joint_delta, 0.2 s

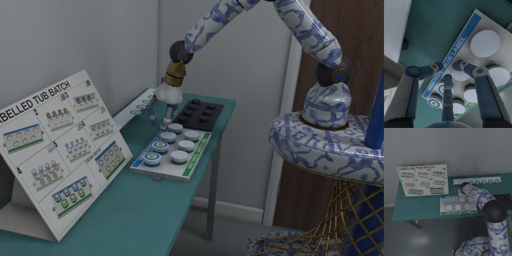R joints -11 37 1 100 -9 30 -157, 591 99 73, 24 -1 -97, -97 7 -24, 22, tips 0 -19 146, 16 10 147, -16 9 146. Torso joints 500. Base. Camera 308 1246 578, 14 -91 -40, -98 -18 6

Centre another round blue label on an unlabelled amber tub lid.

R503479475568431367551501i500500500m500500500 B500500500
